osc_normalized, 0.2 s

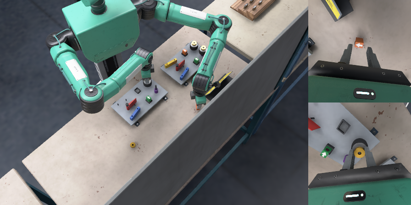R 321 94 950, 1 -1 -100, -92 39 -1, 27. L 582 263 926, 0 0 -100, 93 -36 0, 38. Camera 1210 -255 2420, -44 19 -88, 48 87 -6

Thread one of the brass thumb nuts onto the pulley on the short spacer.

[0.001, 0.000, 0.000, 0.010, 0.011, -0.705, 0.57, 0.000, 0.000, 0.000, 0.000, 0.000, 0.000, 0.30]
